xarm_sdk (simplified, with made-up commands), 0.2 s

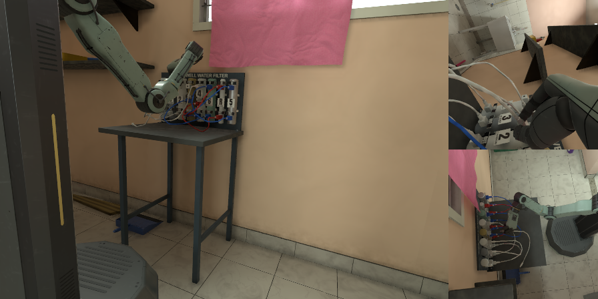R 723 -48 978, 67 16 -72, 16 93 34, 0, tips 19 44 148, 21 70 150, 8 54 76, -13 51 67. Base. Camera -565 -648 887, 95 23 -20, 24 -97 5
arm.set_servo_cartesian([722.9, -47.9, 978.4, 154.5, 36.8, 154.5])
arm.set_gripper_position(0)
arm.move_thumb(19.2, 43.8, 148.3)
arm.move_index(21.4, 70.0, 150.1)
arm.move_middle(8.5, 54.3, 76.0)
arm.move_ring(-13.5, 51.5, 67.2)
base.move(0.0, 0.0, 0.0)

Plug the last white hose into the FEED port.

arm.set_servo_cartesian([759.7, -53.9, 971.0, 154.5, 37.2, 153.9])
arm.set_gripper_position(1)
arm.move_thumb(21.4, 61.9, 141.8)
arm.move_index(24.3, 51.7, 143.5)
arm.move_middle(8.4, 53.4, 76.4)
arm.move_ring(-13.4, 51.1, 67.5)
base.move(-0.1, 0.0, 0.0)
